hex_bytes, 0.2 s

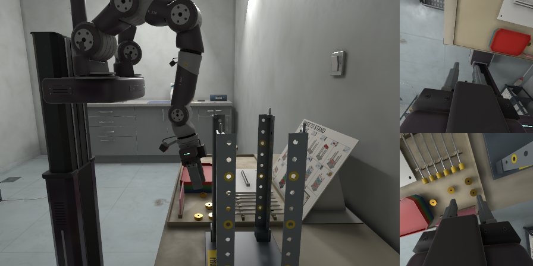R -6 320 796, 24 97 -4, -16 0 -99, 47. L -50 57 1373, 0 100 0, 0 0 -100, 34. Base. Camera 444, 0 20 98, 100 1 0

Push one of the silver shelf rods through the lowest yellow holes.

9588389C28437676E27F7800800800800800800A2B800800800
